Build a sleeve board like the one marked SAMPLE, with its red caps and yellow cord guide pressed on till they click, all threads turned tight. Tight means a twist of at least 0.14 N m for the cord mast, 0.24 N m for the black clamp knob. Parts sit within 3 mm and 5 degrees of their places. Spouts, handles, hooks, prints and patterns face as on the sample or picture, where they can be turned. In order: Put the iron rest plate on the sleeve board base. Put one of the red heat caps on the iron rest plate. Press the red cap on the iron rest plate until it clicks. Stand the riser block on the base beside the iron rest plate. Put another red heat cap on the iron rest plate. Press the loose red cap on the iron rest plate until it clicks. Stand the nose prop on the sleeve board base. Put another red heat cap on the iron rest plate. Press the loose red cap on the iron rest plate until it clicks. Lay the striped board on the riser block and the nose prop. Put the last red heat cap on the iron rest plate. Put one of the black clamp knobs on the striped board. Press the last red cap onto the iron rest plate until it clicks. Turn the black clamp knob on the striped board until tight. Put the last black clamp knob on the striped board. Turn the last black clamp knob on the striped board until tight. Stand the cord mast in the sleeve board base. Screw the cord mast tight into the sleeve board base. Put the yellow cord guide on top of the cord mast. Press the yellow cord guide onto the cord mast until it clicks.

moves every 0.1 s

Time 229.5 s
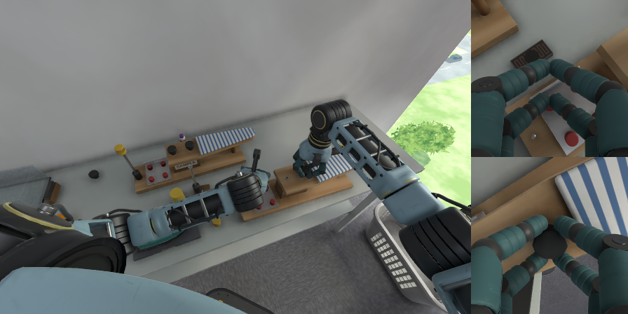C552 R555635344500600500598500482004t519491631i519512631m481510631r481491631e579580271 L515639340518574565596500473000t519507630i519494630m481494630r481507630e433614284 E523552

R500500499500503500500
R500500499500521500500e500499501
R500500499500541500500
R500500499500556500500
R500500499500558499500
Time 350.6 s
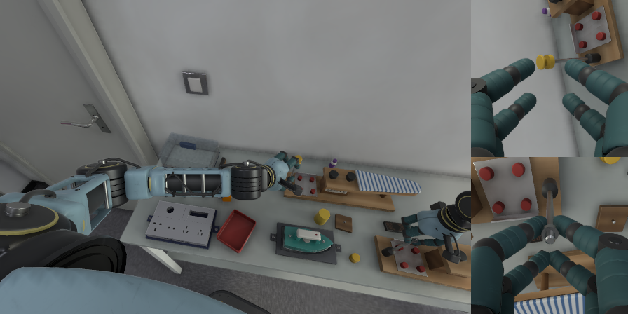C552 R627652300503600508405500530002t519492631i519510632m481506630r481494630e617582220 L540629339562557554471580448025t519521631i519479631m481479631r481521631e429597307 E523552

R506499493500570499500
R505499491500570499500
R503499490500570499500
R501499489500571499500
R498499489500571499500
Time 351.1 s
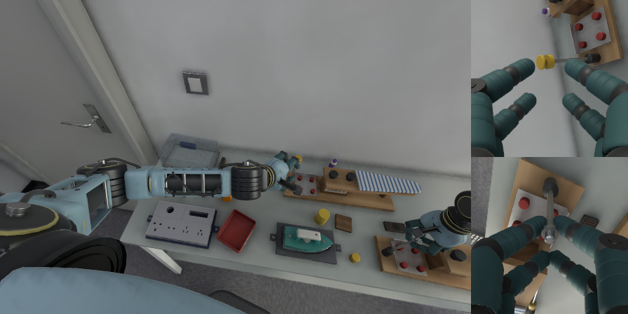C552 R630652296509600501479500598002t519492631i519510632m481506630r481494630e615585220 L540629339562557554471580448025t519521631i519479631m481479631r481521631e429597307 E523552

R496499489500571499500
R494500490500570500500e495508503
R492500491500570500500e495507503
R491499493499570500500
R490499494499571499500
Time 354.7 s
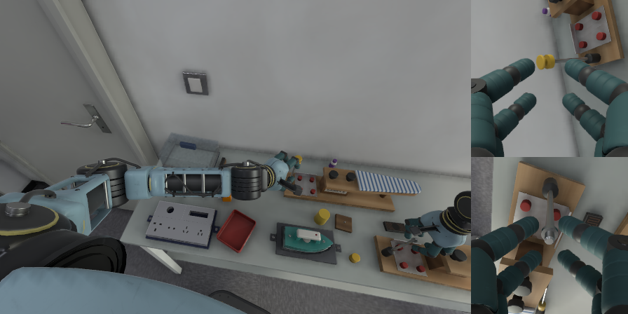C552 R630652297509600502477500597016t518483631i519516631m481516631r481484631e616585220 L540629339562557554471580448025t519521631i519479631m481479631r481521631e429597307 E523552

R495499509500430501500
R493499508500429501500
R491498507501429500500
R490499504501429500500
R489499502501430501500
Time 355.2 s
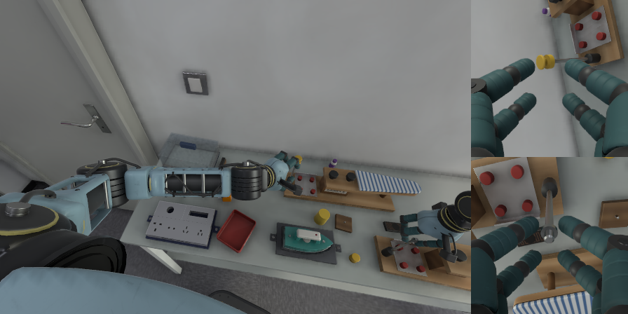C552 R627652300503600508404500527016t518483631i519516631m481516631r481484631e617582220 L540629339562557554471580448025t519521631i519479631m481479631r481521631e429597307 E523552

R489499500500430501500
R489499498500429501500
R489499496500430500500
R490499495501435500500
R492499494501444500500
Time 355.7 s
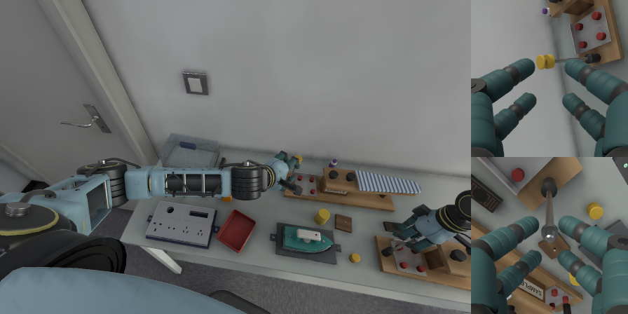C552 R623652299495600506422500438016t518483631i519516631m481516631r481484631e618581221 L540629339562557554471580448025t519521631i519479631m481479631r481521631e429597307 E523552

R495499495500463500500
hold
hold
R499499499500499500500
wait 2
Rt501506499i500496500m500495500r500505500
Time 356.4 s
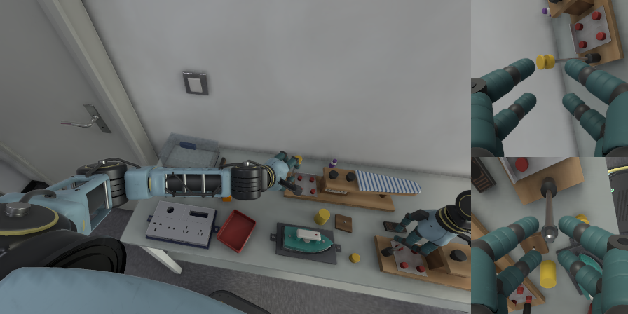C552 R622652298493600504446500416016t518483631i519516631m481516631r481484631e618580221 L540629339562557554471580448025t519521631i519479631m481479631r481521631e429597307 E523552

R499499499501500500500
Rt500506500
Rt500504500i500496500m500495500r500505500
Rt500504500i500496500m500495500r500505500
R499500500500503500500t500499500i500496500m500495500
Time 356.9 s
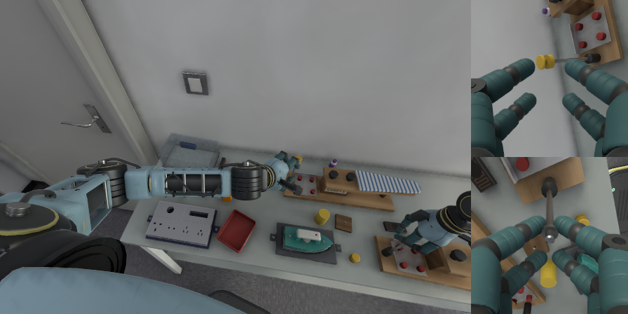C552 R622652298493600505446500416006t519490631i519512631m481510631r481490631e618580220 L540629339562557554471580448025t519521631i519479631m481479631r481521631e429597307 E523552

R500500502500517500500t500499500i500501500m500495500r500505500
R502500503500535500500t500503499i500496499m500497499r500503499
R504499504500551499500t500507497i500491496m500493496r500507496e500501502
R506499504500561499500t500510496i500486494m500488493r500512493
R508499503500566499500m500489494r500511494
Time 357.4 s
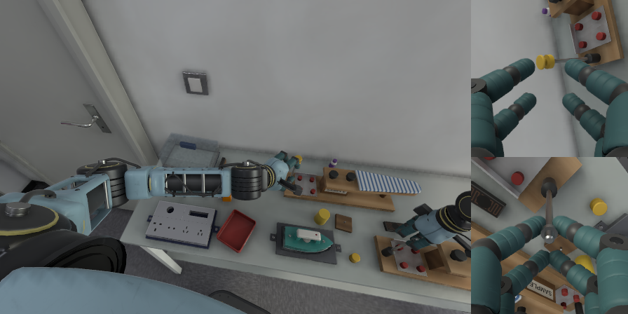C552 R623652300497600508411501454003t518490631i519510631m481506630r481494630e618580220 L540629339562557554471580448025t519521631i519479631m481479631r481521631e429597307 E523552

R509499501500568500500
R509499499500568500500
R509499497500569499500
R508499495499569499500
R506499493499568499500
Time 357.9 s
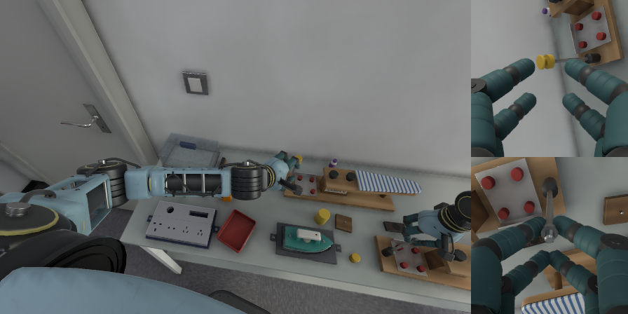C552 R628652299505600507415501553002t518491631i519510631m481506630r481494630e617582220 L540629339562557554471580448025t519521631i519479631m481479631r481521631e429597307 E523552

R504499492500562499500
R502499492500554499500
R500499493500536500500
R498499496500518500500
hold
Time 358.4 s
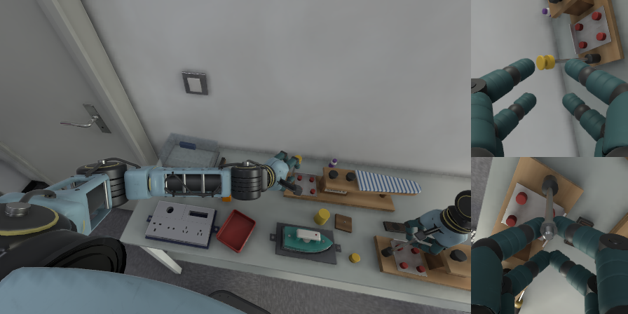C552 R630652297509600502469501595000t518492630i519509630m481506630r481494630e615584220 L539629339562557554471580448025t519521631i519479631m481479631r481521631e428597307 E523552

hold
hold
Rt501504499i500494498m500495498r500505498
R496498499500497500500t500499500i500501500m500499500r500499500
R495498501500485500500t500498500i500502500m500502500r500498500
R495498503500471501500t500496500i500504500m500504500r500496500
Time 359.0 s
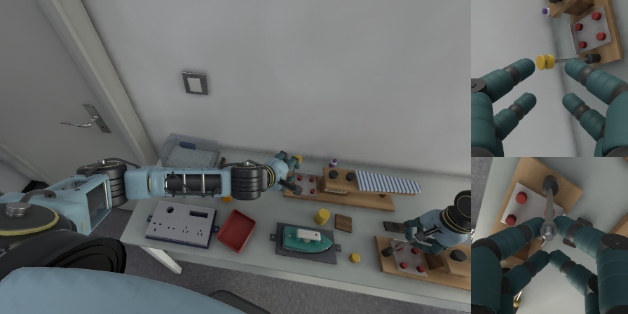C552 R630651297509600502466501594004t517490631i519510631m481507631r481492631e616584220 L539629339562557554471580448025t519521631i519479631m481479631r481521631e428597307 E523552

R494498504500461501500t501490500i500510500m500512500r500489500
R495499504500459500500t501483500i500516500m500517501r500484501
R496499503502469498500t501487500i500512500
R497499501504481496500t500493500r500491500
R497499499508489494500t500499500
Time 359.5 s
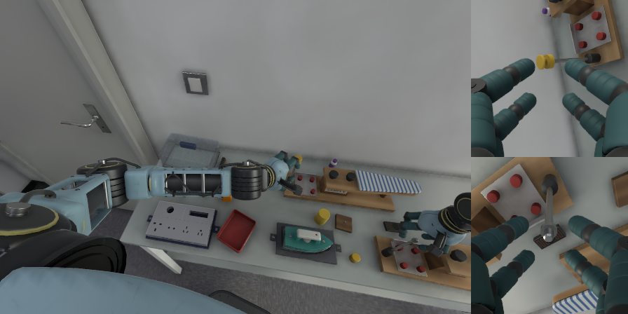C552 R628651299509599509424501565034t518474631i519524631m481524632r481477631e617583219 L540629339562557554471580448025t519521631i519479631m481479631r481521631e429597307 E523552

R496500498511489491500r500498500
R496502497514487490500
R495504497516485489500r500499500
R495507497518484489500
R496509497519484490500
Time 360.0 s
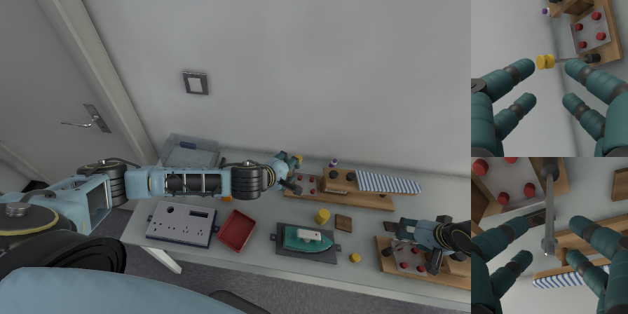C552 R627653299519593531414501551034t518475631i519525631m481524632r481475631e619580208 L540629339562557554471580448025t519521631i519479631m481479631r481521631e429597307 E523552

R496511496519484491500
R496513496519484492500
R496516495520484492500
R497519495519485494500
R497527496514489496500
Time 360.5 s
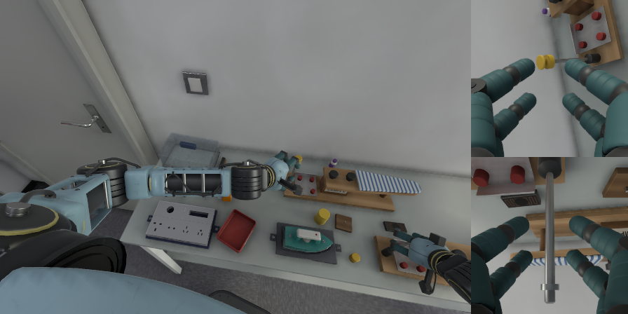C552 R626659298518578560404500529034t518475631i519525631m481524632r481475631e618577199 L540629340562557554471580448025t519521631i519479631m481479631r481521631e429597307 E523552

R498535497
R498539498
R499537499
R498529499
R498520498
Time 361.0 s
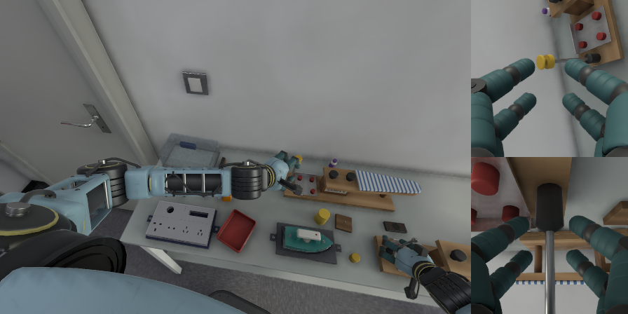C552 R625675298516573566403500524034t518475631i519525631m481524632r481475631e613587200 L540629340562557554471580448025t519521631i519479631m481479631r481521631e429597307 E523552

hold
R499503499
hold
hold
hold
R499499500t500505500i500496500m500494499r500505500
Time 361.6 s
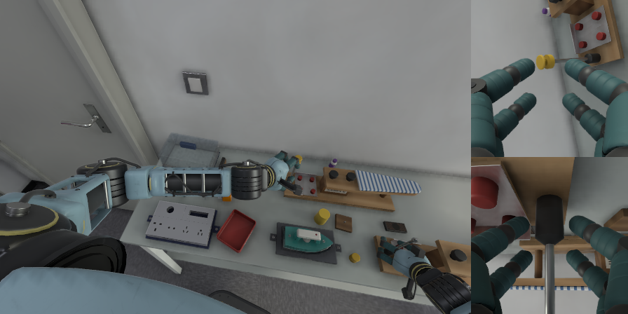C552 R625677298516573566403500524034t518475631i519525631m481524632r481475631e612589201 L540629340562557554471580448025t519521631i519479631m481479631r481521631e429597307 E523552

R499499501
Rt500505500i500496500
R499499501t500505500i500496500m500495500r500505500
Rt500505500i500496500m500496500r500505500
R499499500500501500500t500502500i500496500m500496500r500505500
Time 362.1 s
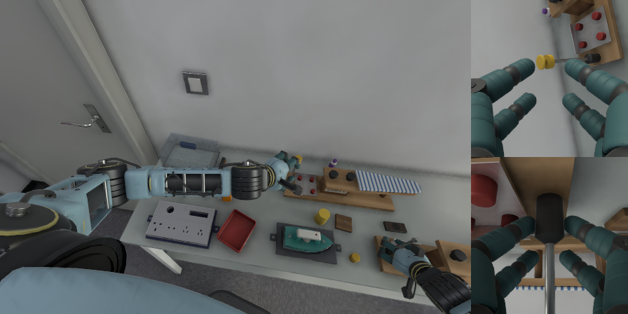C552 R626677299516574566403500524022t518482631i519520631m481517631r481482631e612589201 L540629340562557554471580448025t519521631i519479631m481479631r481521631e429597307 E523552

R499499500500508500500t500499500i500501500m500496500r500505500
R499500500500516500500i500501500m500496500r500505500e488515496
R499500499500522500500m500496500r500505500
R499499498500524499500m500496500r500505500
R499499498501524499500m500496500r500505500
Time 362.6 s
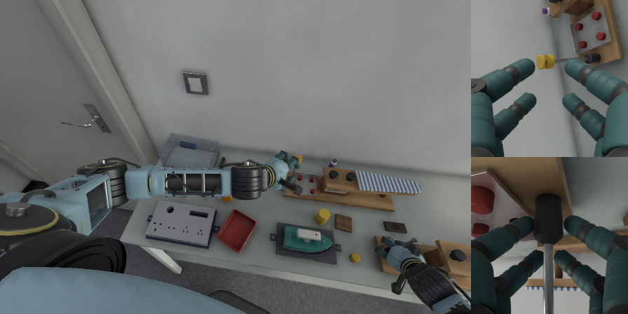C552 R626677298532574559412500548025t518480631i519520631m481512631r481489631e608595200 L540629340562557554471580448025t519521631i519479631m481479631r481521631e429597307 E523552

R499499498501524499500m500496500r500505500
R499499499500524499500m500496500r500505500
R499499499500523499500m500496500r500505500
R499499499500517500500m500496500
Rt500507498i500491497m500492496r500508496
